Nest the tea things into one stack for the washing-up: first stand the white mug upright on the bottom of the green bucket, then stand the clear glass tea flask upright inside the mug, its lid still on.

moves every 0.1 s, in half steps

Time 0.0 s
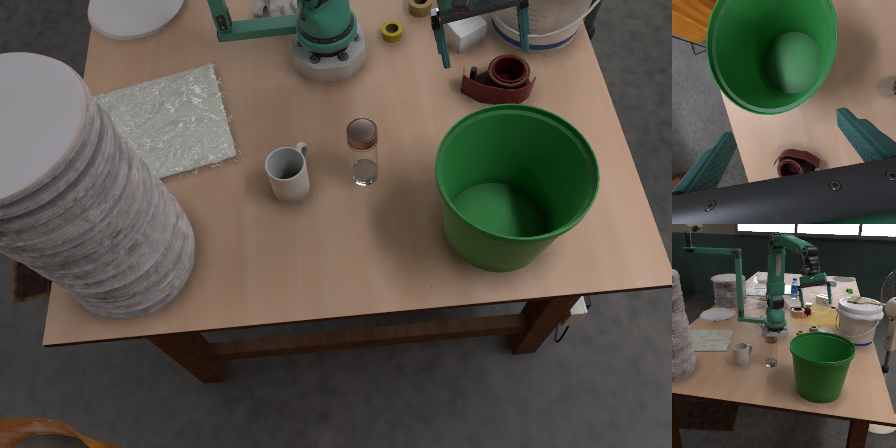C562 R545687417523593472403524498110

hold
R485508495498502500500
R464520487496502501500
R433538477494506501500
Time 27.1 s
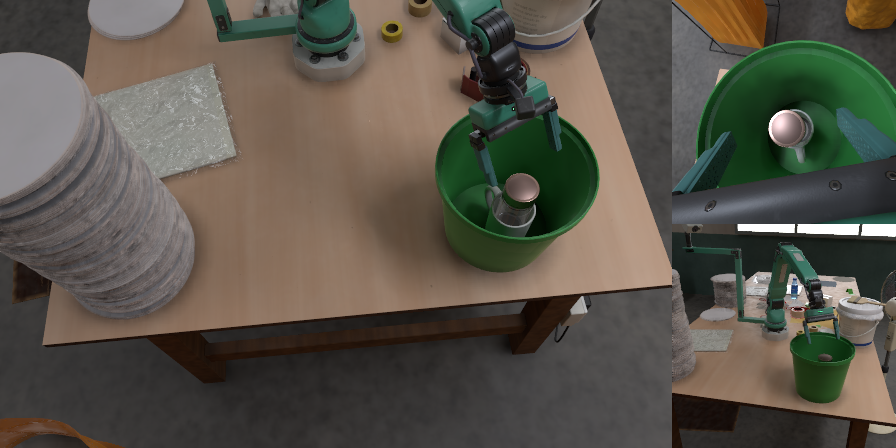C562 R559708381531584456412508453110

R467414547
R474434538
R483460523
R491480513500500500500
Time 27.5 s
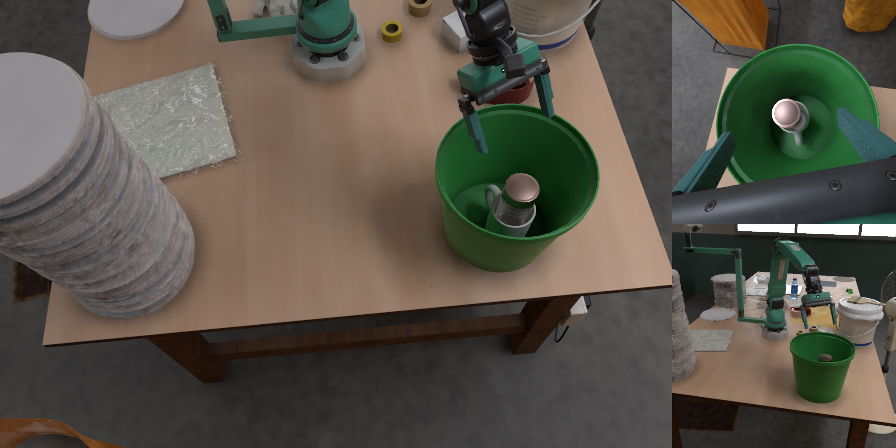C562 R555697387531584456412508453110

hold
hold
hold
hold
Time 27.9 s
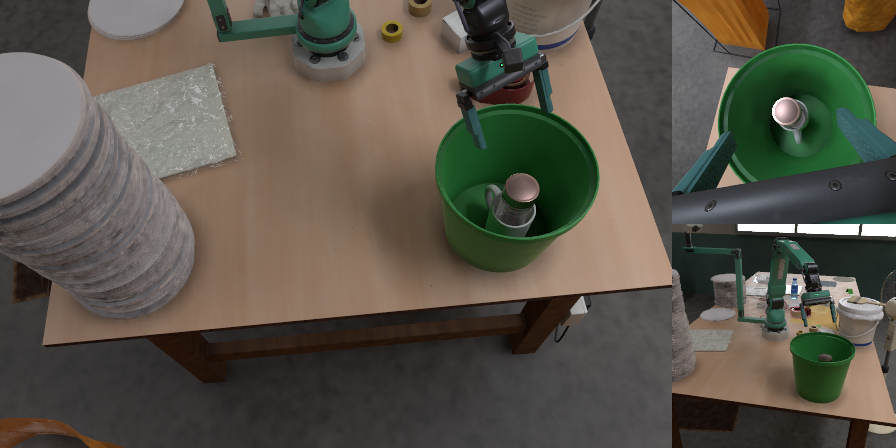C562 R554696388531584456412508453110

hold
hold
hold
hold
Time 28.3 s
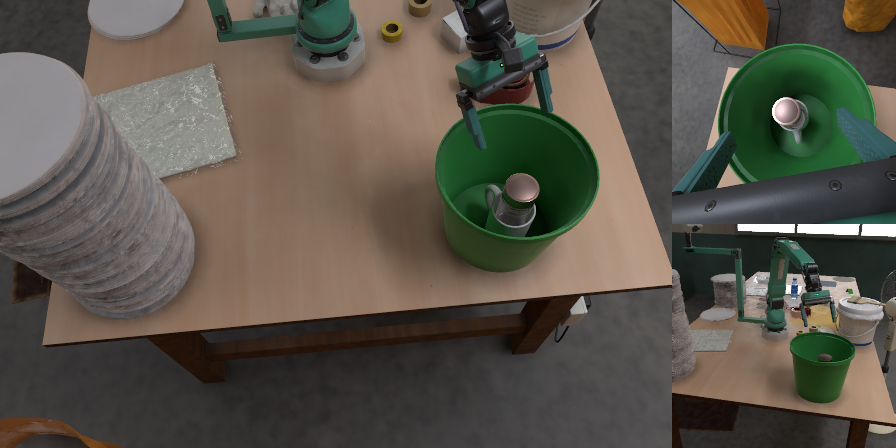C562 R554696388531584456412508453110

hold
hold
hold
hold
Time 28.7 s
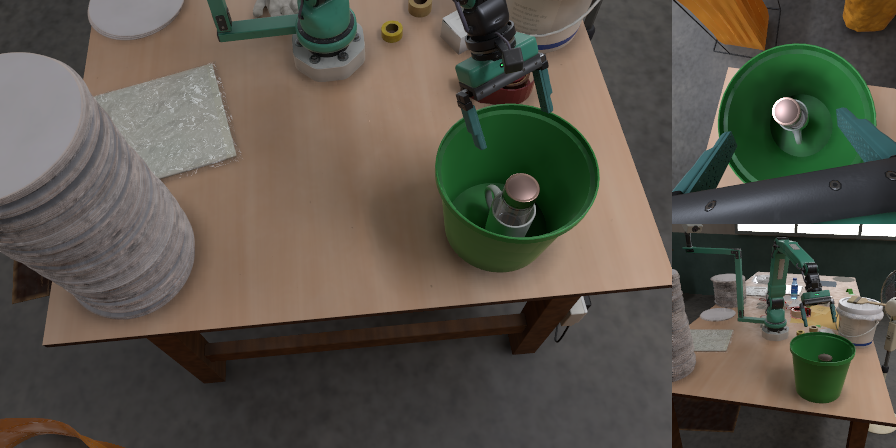C562 R554696388531584456412508453110

done
